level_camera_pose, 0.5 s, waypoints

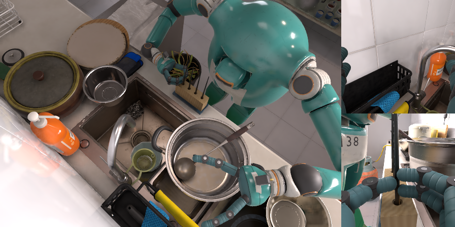R 91 899 584, 69 -5 -72, -72 -6 -69, 0, tips 0 -11 130, 12 7 130, -12 7 130. L 96 577 77, -99 7 -9, -9 3 100, 126, tips 0 75 145, 12 -74 147, -12 -74 147. Base. Camera 1228, 3 91 42, 100 -4 0
R523725396569495428428494431000t500500500i500500500m500500500 L524644269401507491491503600126t500500500i500500500m500500500 B500500500

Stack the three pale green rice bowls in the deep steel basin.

R523725396569495428428494431024t500489500i500513500m500513500
